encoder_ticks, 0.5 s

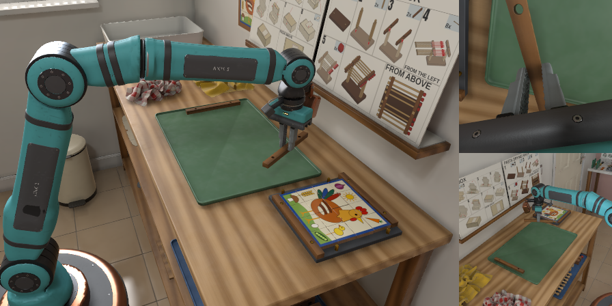R joints 25 16 82 0 82 -38, 751 -318 82, 0 0 -100, -23 97 0, 17. Camera 69 -945 646, 51 67 -55, 80 -61 0
2330,2230,2979,2051,2981,1611,17

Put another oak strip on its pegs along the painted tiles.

2423,2258,2963,2047,2965,1845,15
